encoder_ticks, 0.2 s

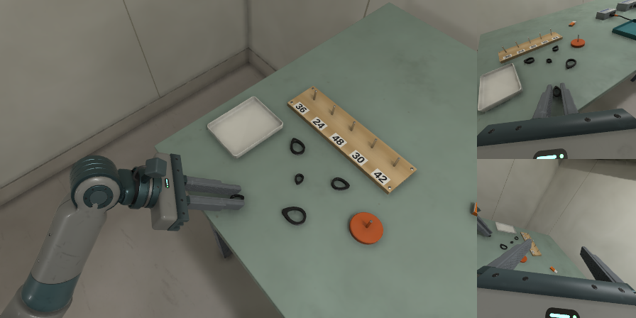R joints 14 25 12 135 -120 64 -35, 605 -241 290, 82 56 -7, 53 -73 43, 128. L joints 11 7 5 117 37 -82 151, 642 184 21, 66 -47 -59, -58 -81 0, 21. Torso joints 735. Camera 464 -32 619, 35 39 -85, 67 -74 -5
2212,2334,2186,3586,680,2775,1653,128,2179,2124,2109,3376,2472,1112,3767,21,735

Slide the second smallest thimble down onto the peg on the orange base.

2212,2334,2186,3585,680,2774,1653,128,2216,2116,2095,3391,2458,1070,3798,1,735
